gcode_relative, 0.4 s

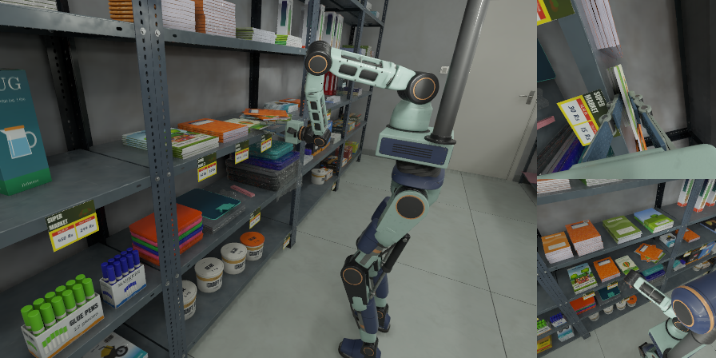R 635 14 968, 100 6 2, -2 -1 100, 21. Base. Camera -66 1200 1263, 45 -81 -38, -86 -51 5

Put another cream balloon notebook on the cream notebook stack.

G91 G1 X-3.3 Y-1.2 Z0.1 A0.0 B0.0 C0.0 S22.2
